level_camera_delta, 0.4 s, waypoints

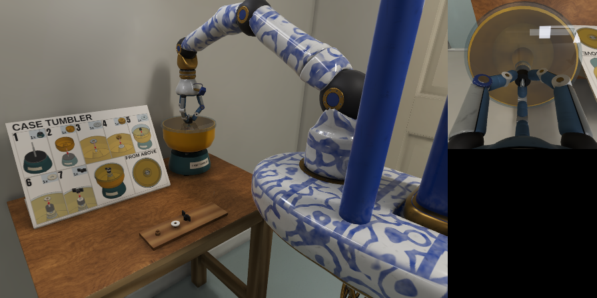R -126 300 1086, 1 100 0, -98 1 -18, 20, tips 0 -18 145, 16 10 145, -16 9 145. Base. Camera 510, 1 36 93, 100 -3 0

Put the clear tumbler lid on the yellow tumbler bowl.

R500501500500500500502t500498500i501500500m499501500 B500500500
